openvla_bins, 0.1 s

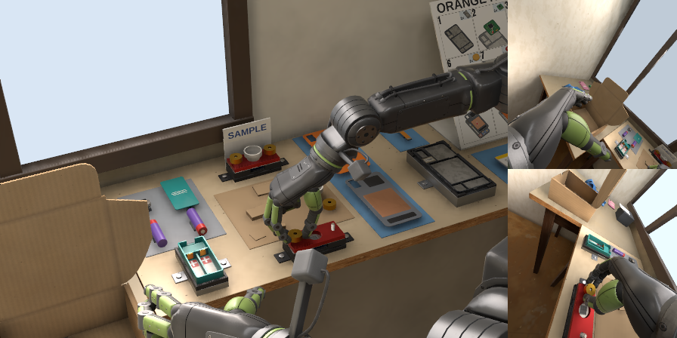R 70 108 1375, 5 84 54, -99 12 -9, 17, tips 15 30 124, 23 62 124, 6 62 124, -10 41 57, -21 40 52. L -54 140 895, -11 -18 98, 99 -1 11, 96, tips 15 12 123, 21 -106 124, 4 -106 125, -13 -107 122, -28 -104 102. Base. Camera 900, -4 -83 -56

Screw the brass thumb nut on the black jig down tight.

128 128 128 130 154 145 7 128 128 128 128 128 128 128 128 128 128 128 128 128 129 127 128 128 128 128 128 128 255 128 128 128 128 128 128 128 128 128 128 128 128 128 128 128 128 128 128
